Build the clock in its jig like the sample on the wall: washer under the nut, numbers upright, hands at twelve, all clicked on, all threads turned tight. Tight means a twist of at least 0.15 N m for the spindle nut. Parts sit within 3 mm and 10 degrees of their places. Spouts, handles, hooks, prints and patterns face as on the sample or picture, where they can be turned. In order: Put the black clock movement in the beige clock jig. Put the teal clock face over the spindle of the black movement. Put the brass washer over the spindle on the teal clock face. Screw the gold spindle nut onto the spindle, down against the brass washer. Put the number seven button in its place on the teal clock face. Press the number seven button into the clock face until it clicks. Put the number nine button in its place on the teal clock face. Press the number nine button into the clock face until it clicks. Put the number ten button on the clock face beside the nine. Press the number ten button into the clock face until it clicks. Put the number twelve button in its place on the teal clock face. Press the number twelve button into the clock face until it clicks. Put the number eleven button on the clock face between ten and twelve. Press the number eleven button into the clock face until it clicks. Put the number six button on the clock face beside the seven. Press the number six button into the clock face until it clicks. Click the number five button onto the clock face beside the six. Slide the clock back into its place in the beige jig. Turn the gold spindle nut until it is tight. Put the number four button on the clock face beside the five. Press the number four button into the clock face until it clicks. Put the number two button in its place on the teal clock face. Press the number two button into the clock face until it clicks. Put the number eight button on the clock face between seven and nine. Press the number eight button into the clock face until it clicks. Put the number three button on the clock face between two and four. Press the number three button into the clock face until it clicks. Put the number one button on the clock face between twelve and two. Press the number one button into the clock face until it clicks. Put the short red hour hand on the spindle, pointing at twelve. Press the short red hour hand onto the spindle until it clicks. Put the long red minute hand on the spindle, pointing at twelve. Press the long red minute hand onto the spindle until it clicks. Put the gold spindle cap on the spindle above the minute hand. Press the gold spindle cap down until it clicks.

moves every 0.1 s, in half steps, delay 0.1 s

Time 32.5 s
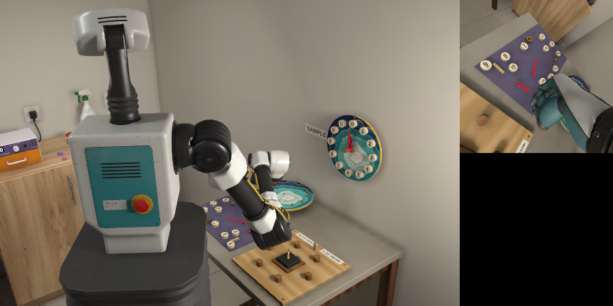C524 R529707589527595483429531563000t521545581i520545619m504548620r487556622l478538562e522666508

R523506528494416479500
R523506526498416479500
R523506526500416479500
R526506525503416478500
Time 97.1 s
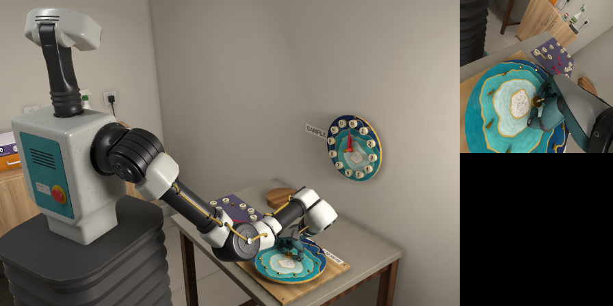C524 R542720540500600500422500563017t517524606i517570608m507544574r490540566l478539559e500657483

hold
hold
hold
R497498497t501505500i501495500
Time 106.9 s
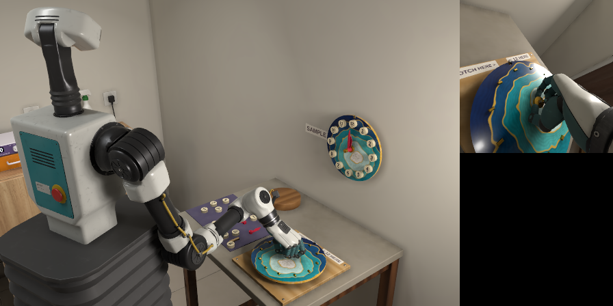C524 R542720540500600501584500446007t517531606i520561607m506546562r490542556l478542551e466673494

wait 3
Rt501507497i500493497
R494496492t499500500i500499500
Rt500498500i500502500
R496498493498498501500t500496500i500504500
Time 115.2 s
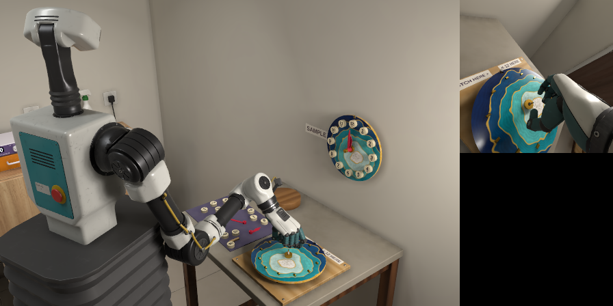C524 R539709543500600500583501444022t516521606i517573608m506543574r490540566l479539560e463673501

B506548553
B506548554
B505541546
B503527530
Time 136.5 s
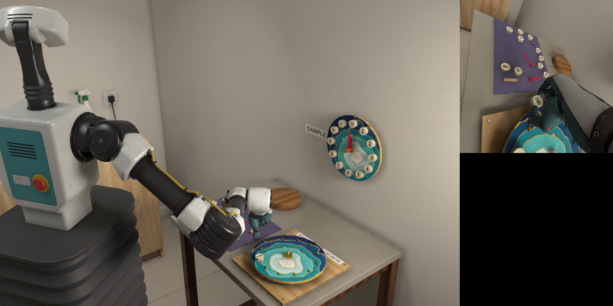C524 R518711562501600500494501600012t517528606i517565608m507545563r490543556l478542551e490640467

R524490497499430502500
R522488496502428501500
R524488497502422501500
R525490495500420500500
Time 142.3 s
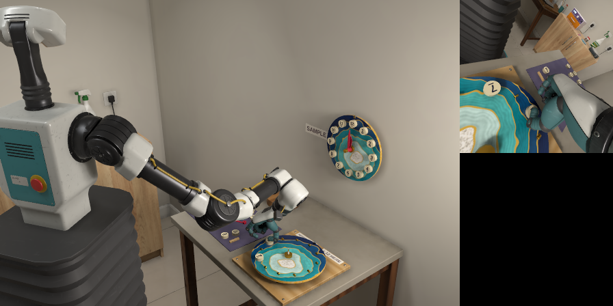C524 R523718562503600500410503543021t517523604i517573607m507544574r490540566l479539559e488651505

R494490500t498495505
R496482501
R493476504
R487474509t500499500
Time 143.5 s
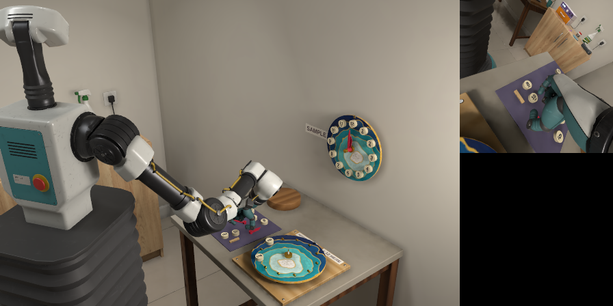C524 R502718583500600500415500553023t516521606i517573607m507544574r490540566l479539559e476661511

R480516519500504500500
hold
R496500501
hold
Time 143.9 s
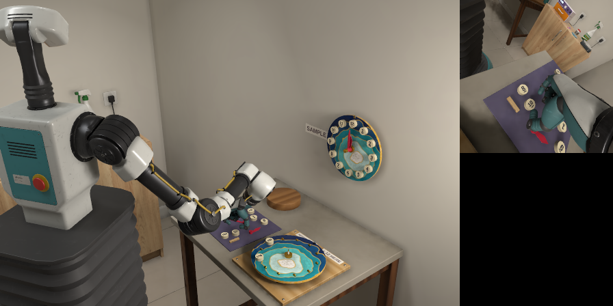C524 R499720586500600500416500555023t516521606i517573607m507544574r490540566l479539559e474662514

hold
hold
R499512498
R499528498
R499536498502500499500
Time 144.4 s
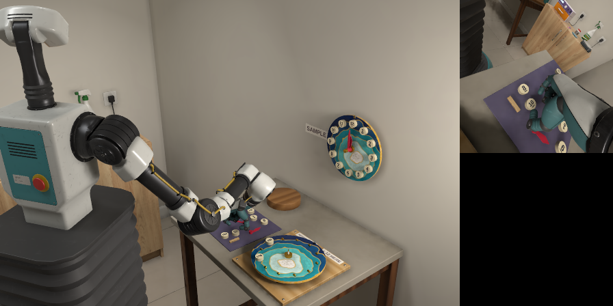C524 R499723586500600500416500555023t516521606i517573607m507544574r490540566l479539559e473662514

R498534499
R498522499
hold
hold
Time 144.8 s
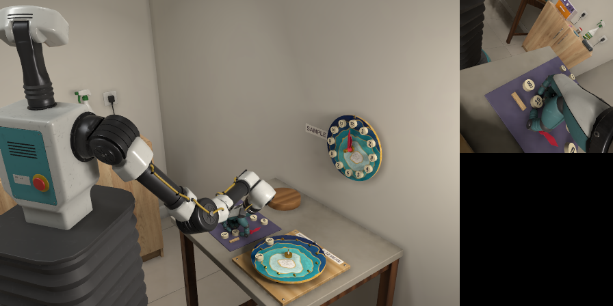C524 R500728586500600501416500555023t516521606i517573607m507544574r490540566l479539559e472663516

hold
Rt500503500i500495500
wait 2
Rt501503500i501495500
Rt501503500
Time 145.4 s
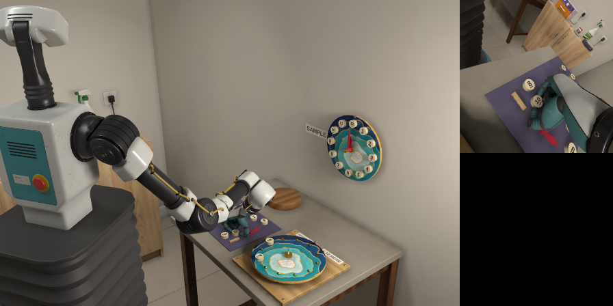C524 R500728586500600501416500555017t516523606i517568607m507544574r490540566l479539559e472663516

Ri501495500
Rt500503500i500495500
Rt500502499i500497499r500500499
Rt500507497i501494497m500500497r500500497l500500498
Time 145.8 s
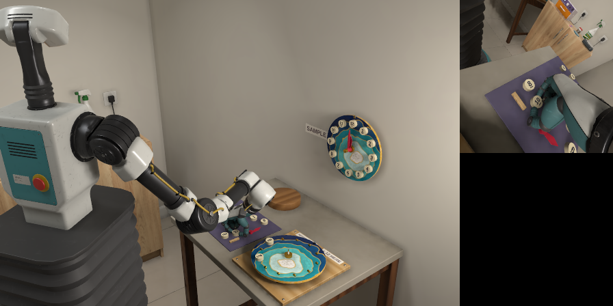C524 R500728586500600501416500555013t517526607i518564608m507544574r490540566l479539559e472663516

Rt501511495i502490494
R499486498500502500500t501510496m500500497r500500497l501500497
R499468498500504500500t501511496i502488495m500500497r500500497l501501497
R506458494500520500500m500500497r500500497
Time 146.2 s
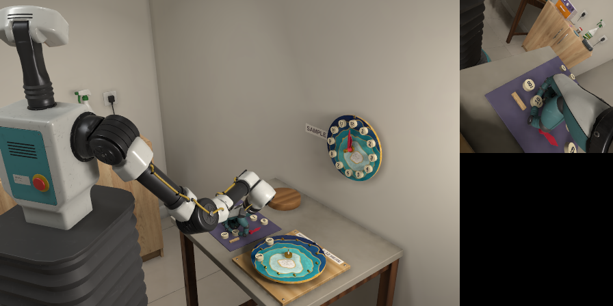C524 R500727586500600501417500556012t517527606i518564607m507544571r490540563l479539557e473663514

R516462488500542500500m500500497r500500497l500500498
R527470481499564502500m500500497r500500497l500500498
R532476478499576502500
R532480478500582500500i502487494m500500497r500501497l500501498
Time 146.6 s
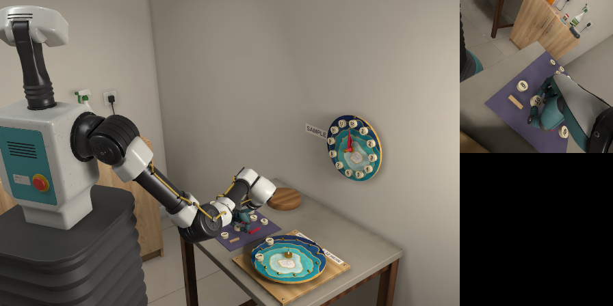C524 R504721583500600500439500579011t517528607i518564608m507544567r490540559l479540554e476662499

R532482478500584500500
R531482480500584500500
R533482481500584500500m500501498r500501499l500501499
R534482479500584500500
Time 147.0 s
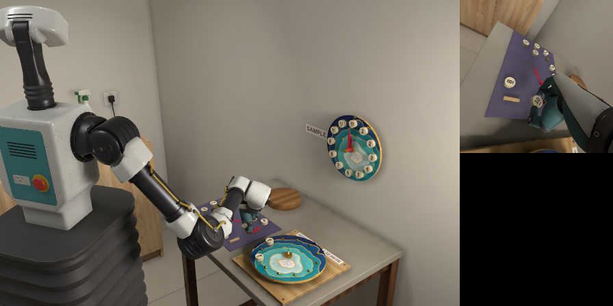C524 R511717579500600500491500600011t517528607i517564608m507544565r490541557l479540552e476661485

R536482479500584500500
R536484479500586500500r499501499l500501499
R533486481500584500500
R533488481498584499500
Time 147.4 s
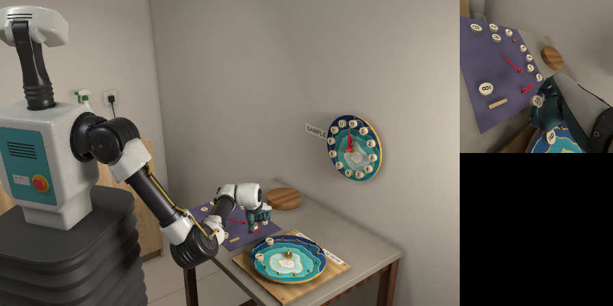C524 R518714575500600501548499588012t517528607i517564608m507545563r490542556l478542551e471664481

R536488479498584499500
R536490479498586499500
R536490479498586499500
R534490479498586499500
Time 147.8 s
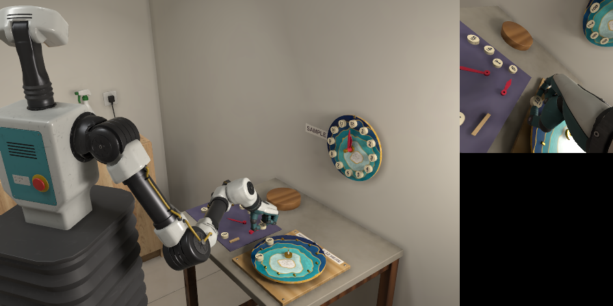C524 R525712571500600501588499548012t517528607i517564608m507545563r490542556l478542551e466668487

R534490479498586499500
R534490479498586501500
R534490479498586501500
R533488481498584501500
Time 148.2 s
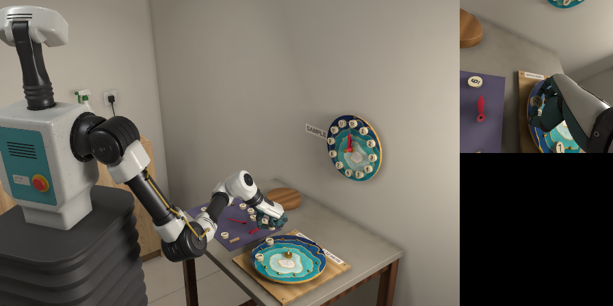C524 R533710566500600502600500492012t517528607i517564608m507545563r490542556l478542551e465669500

R529490482498576501500
R523498486498562501500
R514510490498542501500
R506514494498524501500
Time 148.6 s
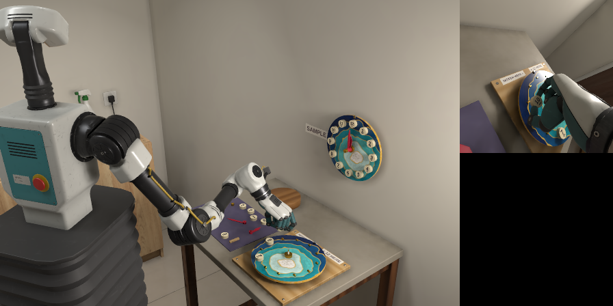C524 R539710563500600501584500446012t517528607i517564608m507545563r490542556l478542551e468666512

hold
hold
hold
hold
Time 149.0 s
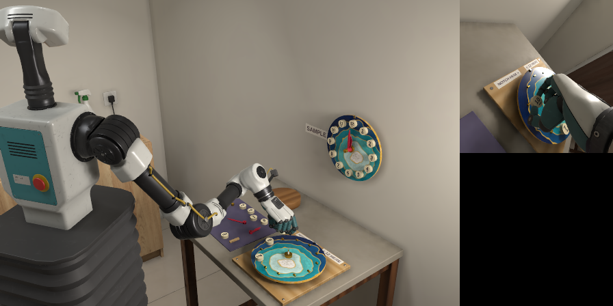C524 R539712562500600500580500441012t517528607i517564608m507545563r490542556l478542551e468666514

hold
R498510499501502498500
R501522498501504498500
R500528500500504500500
R500526500
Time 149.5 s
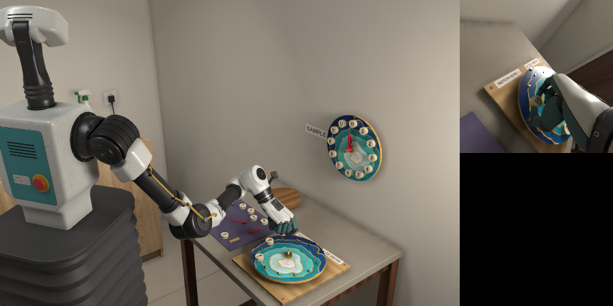C524 R540715562500600500579500439012t517528607i517564608m507545563r490542556l478542551e467666515

R498520499
R498512499
R498504499
hold
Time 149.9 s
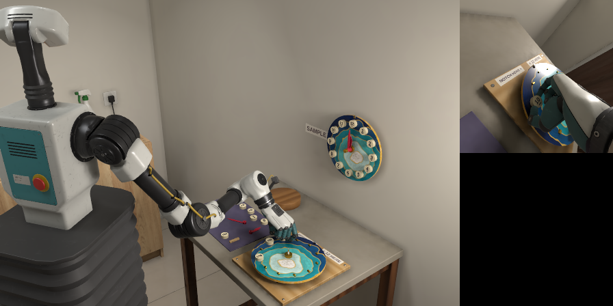C524 R540719562500600500579500439012t518528607i517564608m507545563r490542556l478542551e467666516

hold
Rt500508496i502490495r500501500
R498494499t500503499i501496499
R498492499t500499500i500501500r500499500
R498490499t500496500i500503500r500499500
R498488499t499494500i499505499
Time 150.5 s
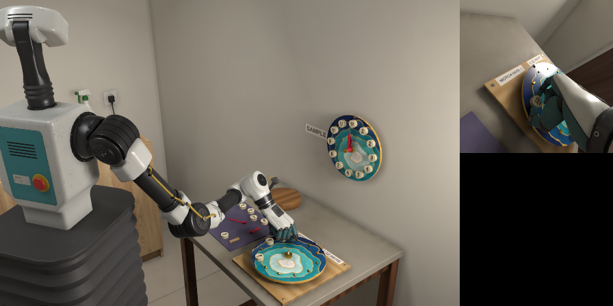C524 R540719562500600500579500439013t518527607i518565609m507545563r490542556l478542551e467666516

R499486498t499492499i499508499m500499505r500499504l500498503
R504486495t499496500m500498507l500499503
R509486490t500499500i500503500m500498508r500499508l501498506
R517490484m500500506l501499503
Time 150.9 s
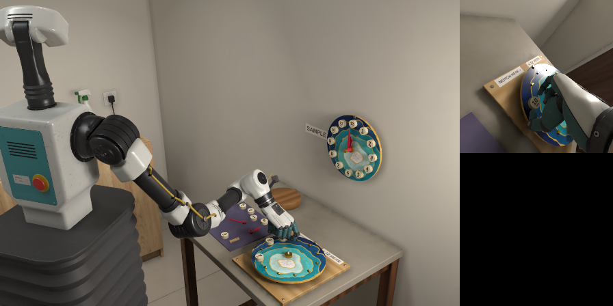C524 R540717562500600500579500439023t516520607i517573607m507543568r490541560l478541553e468666515

R522494482m500501504
R519498485r500500502l500500502
R511498491r500500502
R501508498m500500501
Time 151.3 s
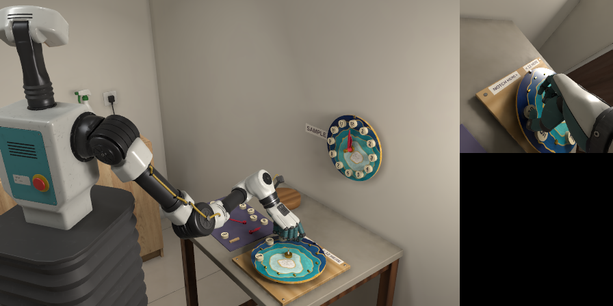C524 R544717559500600500579500439023t517520607i517573608m507544573r490540565l478540557e470665513

R498516499l500500502
R496524499t500501500
R497530497
R497530497l501499501
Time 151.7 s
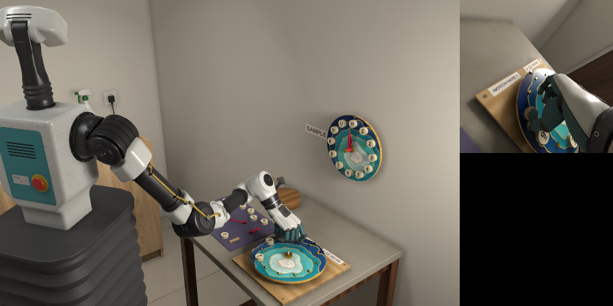C524 R545718559501600501579500439021t515522605i517573608m507544574r490540566l478540559e470664514

R497528495t502499502
Rt503498503
hold
R498526493496502499500t504497504
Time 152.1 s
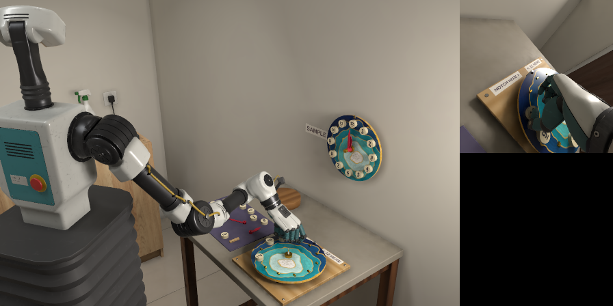C524 R545718559500600502579501439020t515523605i517573608m507544574r490540566l479539560e471664514

hold
hold
R497512495t505497504
R497498495
R499488498t504497504
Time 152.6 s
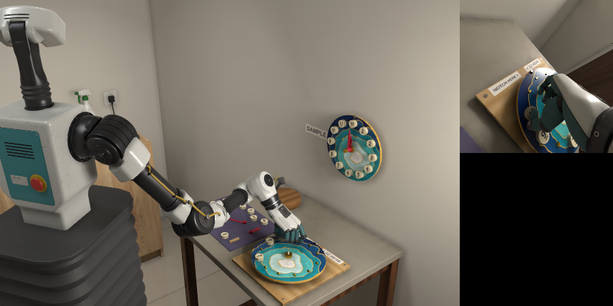C524 R545717559500600501579501439022t517521606i517573608m507544574r490540566l479539560e471664513

R496480501
R487472509499496498500
R475470522499488498500t499501499
R456480543500476500500t498502498
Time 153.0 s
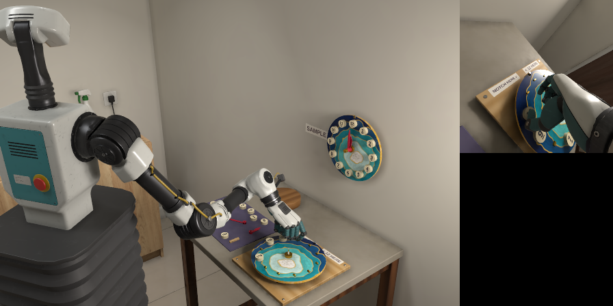C524 R543713560500600500581500441024t519519609i517573608m507544574r490540566l479539560e470665513

R438494565500464500500t497502498
R423504581500456500500
R414506589500450500500t499501499
R413506595500448500500
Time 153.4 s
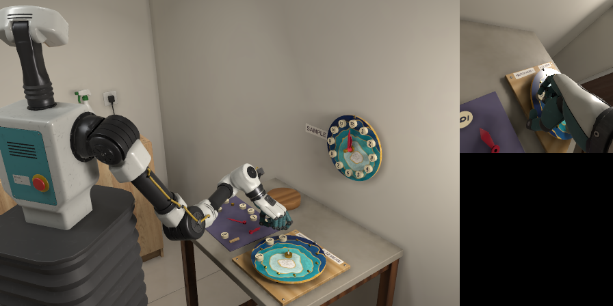C524 R529714575500600500594500466022t517521607i517573608m507544574r490540566l479539560e459669517

R413506595501448498500
R413506595501448498500
R411506592502448501500
R411506592502448501500
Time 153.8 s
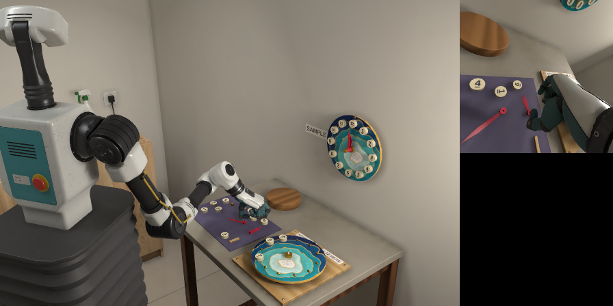C524 R512715595500600500600500502022t517521606i517573608m507544574r490540566l479539560e446672525

R413506593502448501500
R413506593500448500500
R413506593500448500500
R417506588502452501500
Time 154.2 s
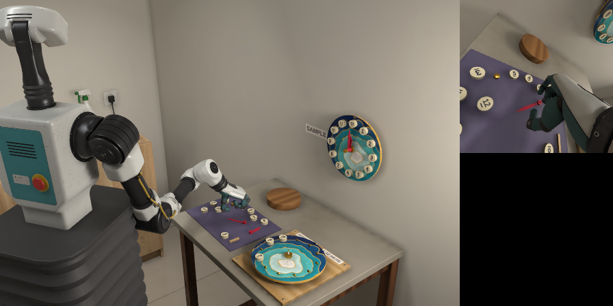C524 R495717613500600499593500537022t517521606i517573608m507544574r490540566l479539560e435670533

R426506578502456501500
R446510555502468501500
R464514535502478501500
R483510516
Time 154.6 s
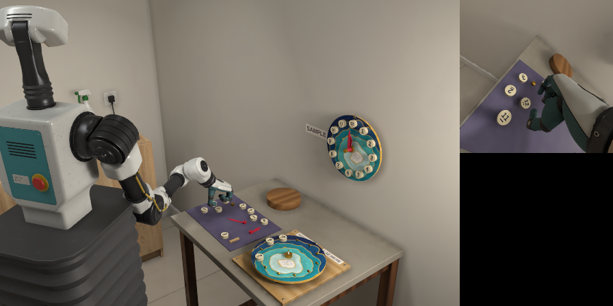C524 R484720626500600500581500559022t517521606i517573608m507544574r490540566l479539560e431668539

hold
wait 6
R499498498
hold
hold
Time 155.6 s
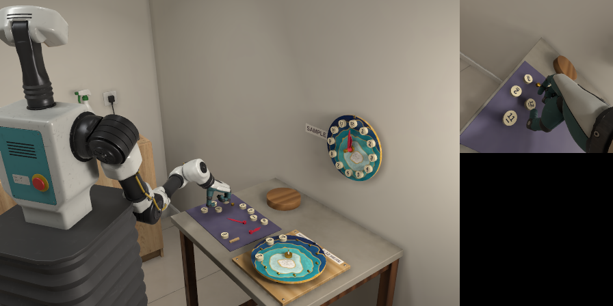C524 R483721627500600500580500559022t517521606i517573608m507544574r490540566l479539560e430667539

hold
R498510499
R497526497499500498500
R497534497
R496534499
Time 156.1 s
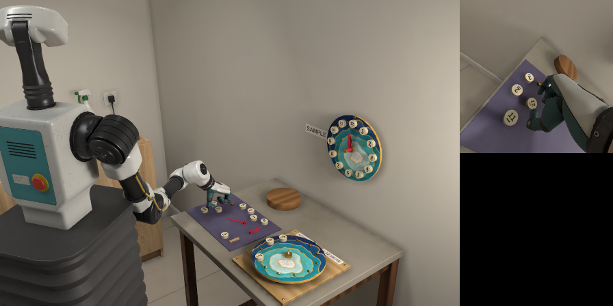C524 R483724626501600500580500559022t517521606i517573608m507544574r490540566l479539560e431667539

R498520499
hold
hold
hold
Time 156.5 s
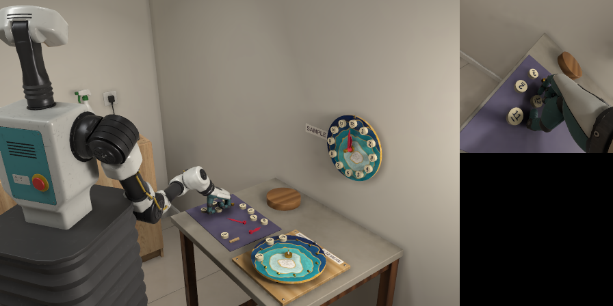C524 R483728626501600500580499559021t517521606i517572607m507544574r490540566l479539560e431667539

Rt500505500i500495500
hold
hold
Ri501495500
Rt501501500i501495500
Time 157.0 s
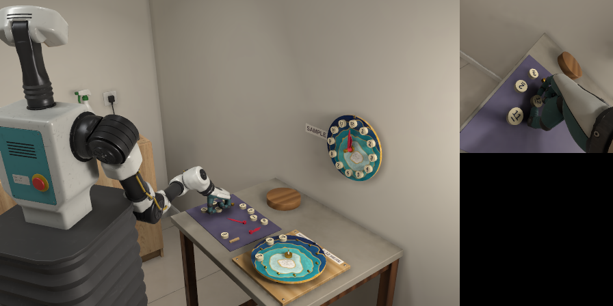C524 R483728626501600500580499559015t517526606i517568607m507544574r490540566l479539560e431667539

Rt500497500
Rt500500499i500499499l500500499
Rt500506498i500496498m500500498r500500497l500500498
Rt501512496i501492496m500500497l501500497
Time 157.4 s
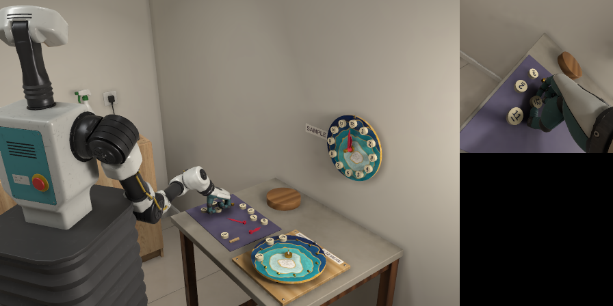C524 R483728626501600500580500559014t517525606i518564607m507544574r490540566l479539560e431667539

Rm500500497r500500497
R501488498t501512496i502489496m500500497r500500497l501501497
R501472496500498500500m500500497r500500497
R515462484500494500500i502488495m500500497r500500497l500500498
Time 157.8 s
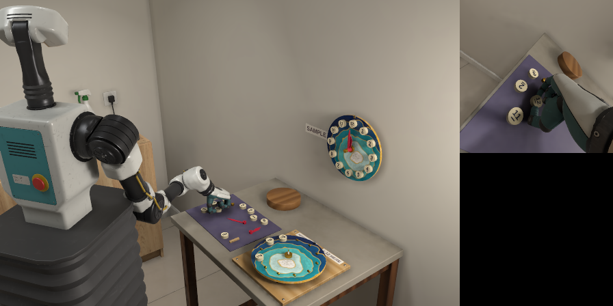C524 R483727626501600500580500560011t517528606i518565608m507544570r490540562l479539556e431667539

R536460463500488500500m500500497r500500497l500500498
R562468441500482500500
R579474428500476500500m500500497r500501497l500501498
R586478417500472500500
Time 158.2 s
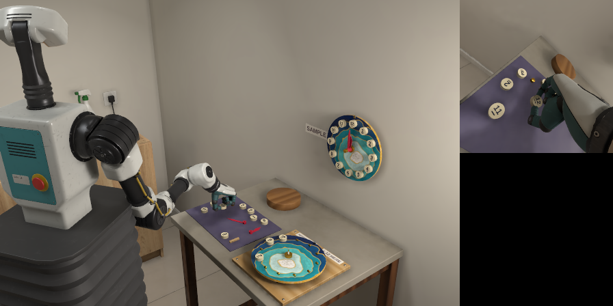C524 R492721618501600500575500567011t517528607i517565608m507544567r490540559l479540554e438671529

R588480416500470500500m500500497l500501498
R586478417500470500500
R586478417500472500500m500501498r500501499l500501499
R586480417500472500500
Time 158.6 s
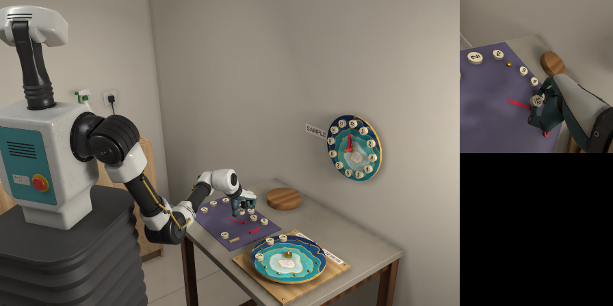C524 R510717601501600500559500580011t517528607i517565608m507544564r490541557l478541552e456672511

R586480417500472500500
R585480419499472502500r499501499l500501499
R585480419499472502500
R588480418500472500500
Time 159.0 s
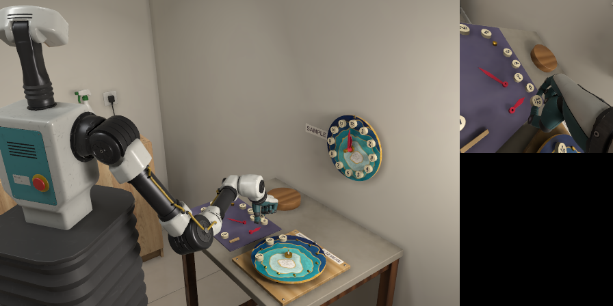C524 R528714585501600499542500591012t517528607i517565608m507545563r490542556l478542551e476662494

R586482416500472500500
R586480417500474500500
R586480417501474502500
R584480423502474501500
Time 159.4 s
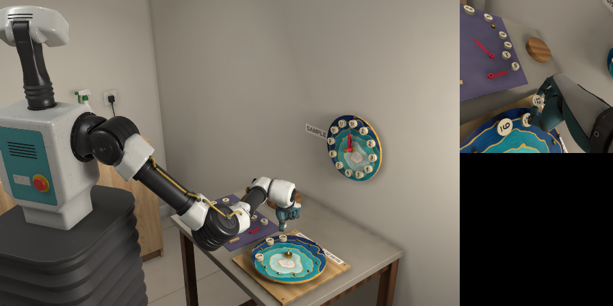C524 R546711568501600499524501597012t517528607i517565608m507545563r490542556l478542551e491646484

R576482429502476501500
R559490445500480500500
R536504463500486500500
R516510482500492500500
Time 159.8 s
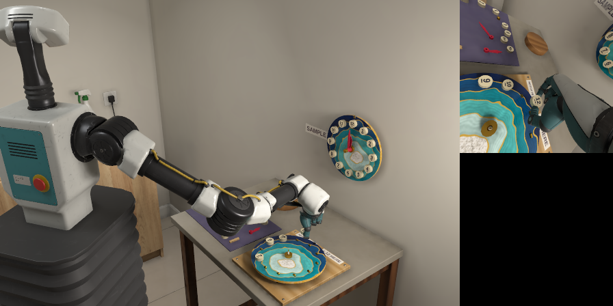C524 R560709555501600500509500600012t517528607i517565608m507545563r490542556l478542551e497639487

R502508492
hold
hold
hold
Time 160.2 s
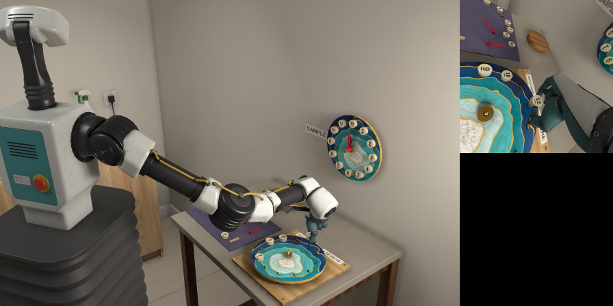C524 R562711553500600500507500600012t517528607i517565608m507545563r490542556l478542551e497640489

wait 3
R495494503
hold
hold
R496496499
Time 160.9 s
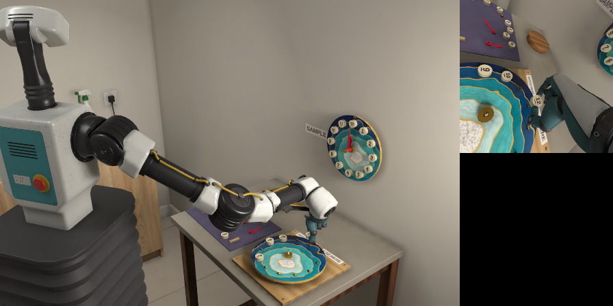C524 R562711553500600500507500600012t517528607i517565608m507545563r490542556l478542551e497640489

hold
R496496499
R496502499500498500500
R499516498
R499528498500498500500
R498532499500498500500
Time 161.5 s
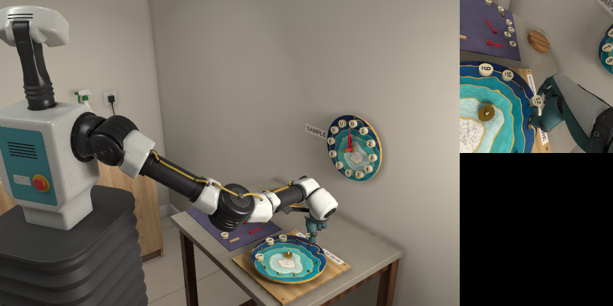C524 R562714553500600500506500600012t517528607i517565608m507545563r490542556l478542551e496641492

R496528501
R496520501
R496508499
R496500499
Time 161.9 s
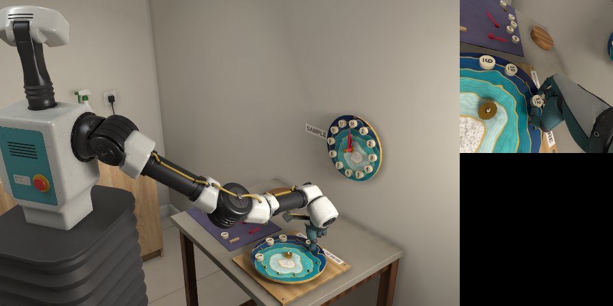C524 R562719553500600500505500600012t517528607i517565608m507545563r490542556l478542551e495643497

hold
hold
R496494499t500506498i501493497
Rt500499500i500499500
R496492499t500498500i500502500
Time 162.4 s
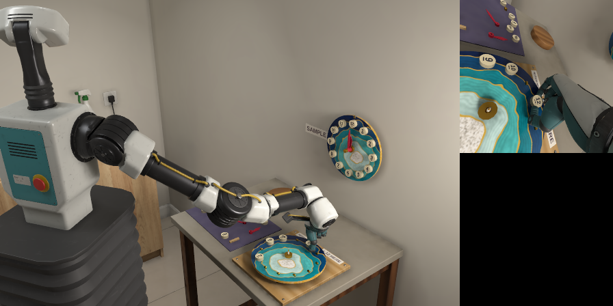C524 R562720553500600500505500600012t517528607i517565608m507545563r490542556l478542551e495643497

R496488499t500495500i500504500
R496486499t499492501i499508499m500499503r500499502l500499501
R496484501t499494500m500500506r501497503l501497503
R494486506t499498500m500500506r500499506l501498506
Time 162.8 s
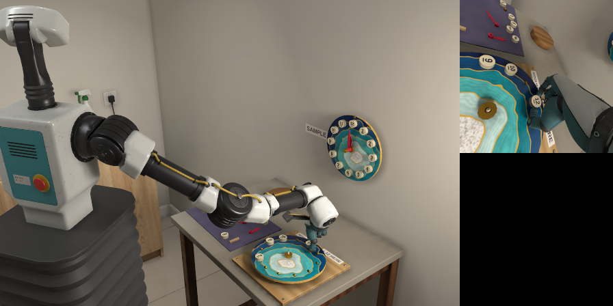C524 R562718553500600500505500600021t517521607i517570608m507544564r490542557l478542551e496642495

R494486513t500501499i500501500m500500506r500499504l501499504
R494490525m499499505r500500503l500500502
R494492532m499499504r500500502l500500502
R494496527m500500503r500500502l500500503
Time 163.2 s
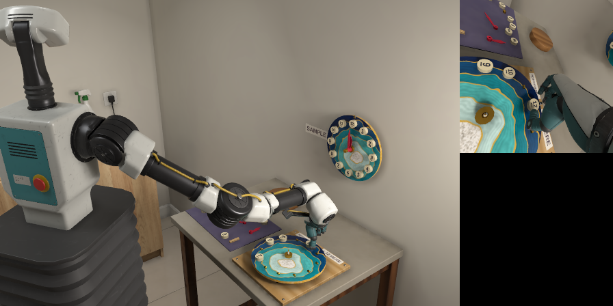C524 R562717556500600500505500600022t516521607i517573607m506543572r490540562l478540556e495643499

R495498515r500500502l500500502
R496506505r500500502l500500502
R496514499r500500502
R495522496r500500502l501500501
